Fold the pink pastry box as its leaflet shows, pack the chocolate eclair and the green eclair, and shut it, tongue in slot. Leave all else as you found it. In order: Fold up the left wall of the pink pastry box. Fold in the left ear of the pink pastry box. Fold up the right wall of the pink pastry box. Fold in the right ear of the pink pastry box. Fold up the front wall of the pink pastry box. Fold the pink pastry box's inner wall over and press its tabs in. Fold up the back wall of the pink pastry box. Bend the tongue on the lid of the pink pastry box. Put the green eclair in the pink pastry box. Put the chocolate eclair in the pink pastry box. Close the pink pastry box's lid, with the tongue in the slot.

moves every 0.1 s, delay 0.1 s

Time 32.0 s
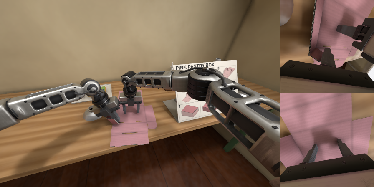C534 R486603351500600501600500510065e548535315 L472597331537593505592463510000e400545278

hold
hold
R494506492 L494500495
R488506486 L489500490
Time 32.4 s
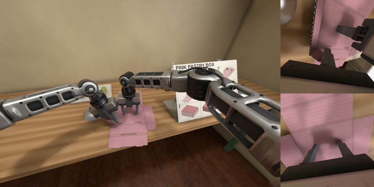C534 R485603350500600501600500510065e548535315 L471597330537593504592463510000e399545277

R485506484 L487501488
R487505486 L489501489
R492497490 L494500495
R500490495499500500484 L498500501
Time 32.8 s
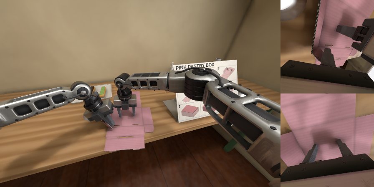C534 R480603345500600501600500510065e545535315 L466597325537593504592463510000e394545272

R519487500 L500500504
R536490502500501499467 L502500507500500501522
R544494502 L506500519499501507500
R546495502500501499460 L509500532499502513540e537487531
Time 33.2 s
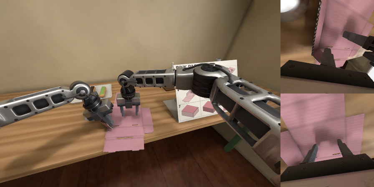C534 R488599343501600500600499509065e553532315 L466597327537593504592463510006e395545273

R547495502500501499460 L511500539499502517526e549483535
R545495502499501498471e538492492 L509502540499502518519
R543497501 L505508533499502517500
R538502501500501499500 L501514523499501515500
